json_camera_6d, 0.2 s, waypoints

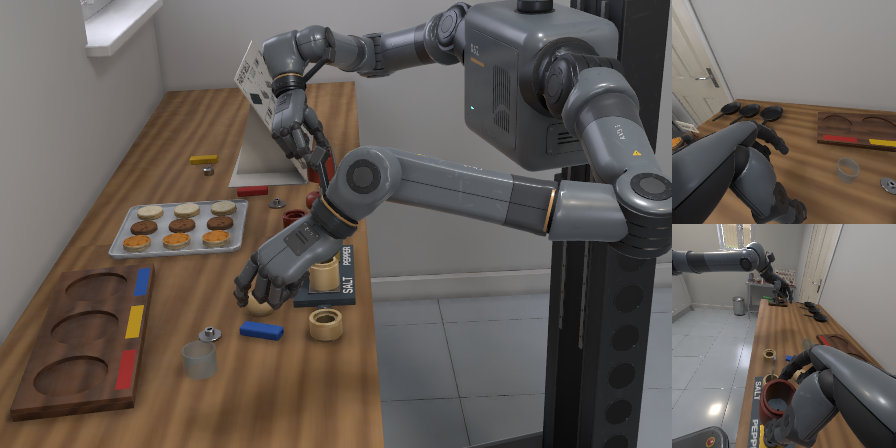R -35 -120 1615, 48 85 23, -40 44 -80, 32, tips 16 11 124, 26 75 125, 6 45 63, -14 43 56. L -87 93 1194, -20 67 71, 77 -34 54, 44, tips 17 -5 123, 27 -88 125, 6 -44 75, -13 -40 67. Base. Camera 1610, -6 -91 -41
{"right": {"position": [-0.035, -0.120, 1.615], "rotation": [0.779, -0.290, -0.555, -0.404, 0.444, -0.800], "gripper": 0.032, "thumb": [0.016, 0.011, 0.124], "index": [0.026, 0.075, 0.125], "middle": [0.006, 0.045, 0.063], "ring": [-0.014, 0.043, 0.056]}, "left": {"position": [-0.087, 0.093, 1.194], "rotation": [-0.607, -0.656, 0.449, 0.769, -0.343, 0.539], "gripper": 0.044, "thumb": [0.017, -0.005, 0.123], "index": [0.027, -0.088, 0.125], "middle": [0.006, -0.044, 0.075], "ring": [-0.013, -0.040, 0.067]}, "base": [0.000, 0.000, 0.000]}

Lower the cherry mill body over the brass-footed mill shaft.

{"right": {"position": [-0.033, -0.083, 1.632], "rotation": [0.773, -0.287, -0.566, -0.419, 0.439, -0.795], "gripper": 0.017, "thumb": [0.018, 0.026, 0.122], "index": [0.025, 0.061, 0.122], "middle": [0.006, 0.045, 0.063], "ring": [-0.013, 0.043, 0.056]}, "left": {"position": [-0.087, 0.092, 1.194], "rotation": [-0.605, -0.656, 0.452, 0.771, -0.339, 0.540], "gripper": 0.044, "thumb": [0.017, -0.005, 0.123], "index": [0.028, -0.088, 0.125], "middle": [0.006, -0.044, 0.075], "ring": [-0.013, -0.040, 0.067]}, "base": [0.000, 0.000, 0.000]}
